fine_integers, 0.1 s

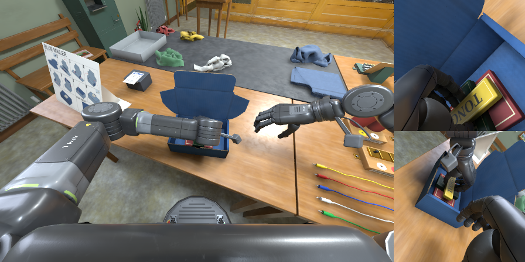R 350 -259 162, 11 7 -99, 30 95 10, 68, tips 15 5 125, 21 88 126, 4 88 125, -13 89 122, -27 90 109. L 414 -16 52, 7 25 -97, -99 15 -4, 29, tips 14 -21 124, 21 -65 125, 4 -65 125, -13 -60 121, -27 -62 109. Base. Head 0 53. Camera 87 -2 549, 57 0 -82, 0 -100 0
35034,-25862,16242,4723,30011,1374,6811,1457,525,12451,2099,8828,12565,389,8843,12518,-1298,8877,12153,-2727,9025,10879,41371,-1604,5159,-19068,22013,2126,2880,1421,-2141,12417,2092,-6530,12497,384,-6512,12517,-1271,-6035,12143,-2745,-6179,10904,0,0,0,17,9190

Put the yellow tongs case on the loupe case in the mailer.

35039,-25914,16217,4734,30015,1379,6843,1453,557,12452,2093,8783,12562,392,8848,12514,-1295,8895,12153,-2715,9042,10921,41339,-1620,5023,-19064,22030,2119,2545,1333,-2029,12426,1932,-6506,12522,416,-6528,12455,-1279,-5963,12149,-2739,-6177,10906,0,-3,2,43,9167
